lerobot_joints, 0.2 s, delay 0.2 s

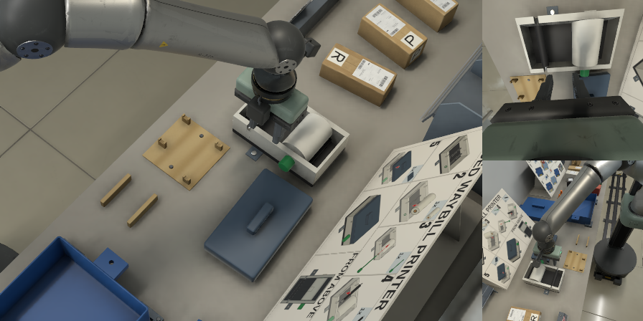R joints 47 51 10 71 -9 59 -37, 525 -423 92, 0 0 -100, 2 -100 0, 38. Torso joints 471. Base. Camera -92 -783 1245, 41 27 -87, 62 -78 5
{"j1.pos": 46.6, "j2.pos": 51.1, "j3.pos": 9.9, "j4.pos": 71.1, "j5.pos": -9.2, "j6.pos": 58.6, "j7.pos": -36.7, "grip.pos": 34, "t1.pos": 471.3, "forward.pos": 0.0, "left.pos": 0.0, "turn_left.pos": 0.0}

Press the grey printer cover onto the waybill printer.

{"j1.pos": 55.2, "j2.pos": 48.7, "j3.pos": 9.9, "j4.pos": 75.8, "j5.pos": -9.1, "j6.pos": 56.2, "j7.pos": -45.8, "grip.pos": 34, "t1.pos": 471.3, "forward.pos": 0.0, "left.pos": 0.0, "turn_left.pos": 0.0}
